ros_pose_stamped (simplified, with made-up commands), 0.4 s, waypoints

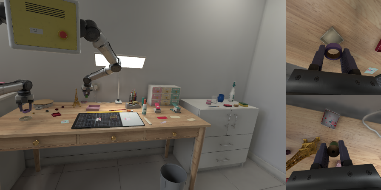R 503 -305 871, 37 2 -93, 4 -100 0, 27. L 278 157 842, 0 2 -100, 1 -100 -2, 40. Base. Camera -983 18 1221, 81 -55 -22, -55 -83 7
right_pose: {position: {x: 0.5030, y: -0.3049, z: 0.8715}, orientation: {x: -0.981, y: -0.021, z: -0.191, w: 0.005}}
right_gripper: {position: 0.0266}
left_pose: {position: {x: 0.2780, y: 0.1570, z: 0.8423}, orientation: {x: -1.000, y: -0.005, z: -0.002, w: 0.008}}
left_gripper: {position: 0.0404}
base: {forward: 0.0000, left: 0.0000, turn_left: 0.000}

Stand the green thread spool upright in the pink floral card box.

right_pose: {position: {x: 0.5707, y: -0.2978, z: 0.8542}, orientation: {x: -0.981, y: -0.026, z: -0.190, w: 0.006}}
right_gripper: {position: 0.0218}
left_pose: {position: {x: 0.2784, y: 0.1569, z: 0.8426}, orientation: {x: -1.000, y: -0.005, z: -0.001, w: 0.007}}
left_gripper: {position: 0.0360}
base: {forward: 0.0000, left: -0.0001, turn_left: 0.000}
